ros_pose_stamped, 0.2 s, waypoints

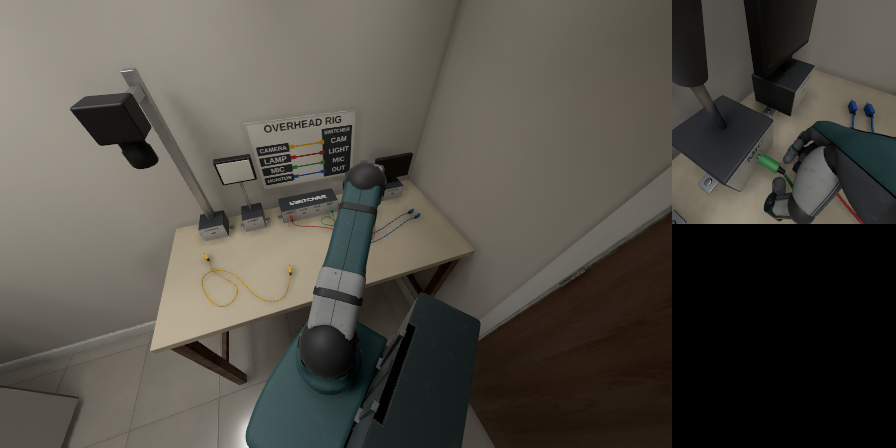R 287 -661 891, 57 0 -82, -53 -77 -36, 13, tips 17 27 106, 18 67 108, 6 44 74. Base. Head -59 47. Camera -19 104 1629, 36 -59 -73, -86 -52 0
pose: {position: {x: 0.2870, y: -0.6612, z: 0.8907}, orientation: {x: -0.898, y: 0.326, z: -0.279, w: 0.099}}
gripper: {position: 0.0132}
thumb: {thumb_x: 0.0171, thumb_y: 0.0270, thumb_z: 0.1063}
index: {index_x: 0.0176, index_y: 0.0667, index_z: 0.1080}
middle: {middle_x: 0.0064, middle_y: 0.0436, middle_z: 0.0742}
base: {forward: 0.0000, left: 0.0000, turn_left: 0.000}
head: {pan: -1.027, tilt: 0.814}

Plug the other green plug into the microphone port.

pose: {position: {x: 0.2871, y: -0.6611, z: 0.8905}, orientation: {x: -0.898, y: 0.326, z: -0.278, w: 0.099}}
gripper: {position: 0.0063}
thumb: {thumb_x: 0.0171, thumb_y: 0.0320, thumb_z: 0.1063}
index: {index_x: 0.0176, index_y: 0.0617, index_z: 0.1080}
middle: {middle_x: 0.0064, middle_y: 0.0437, middle_z: 0.0743}
base: {forward: 0.0001, left: 0.0000, turn_left: 0.000}
